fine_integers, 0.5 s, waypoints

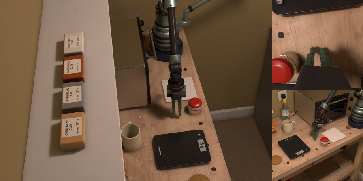R 467 -25 29, 19 -1 -98, -21 -98 -3, 13. Camera 1616 -227 1358, -70 2 -71, 10 99 -8
46676,-2541,2937,-31002,3306,-2959,1323

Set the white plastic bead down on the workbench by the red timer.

46901,-7307,3831,-30130,8570,-1202,2219
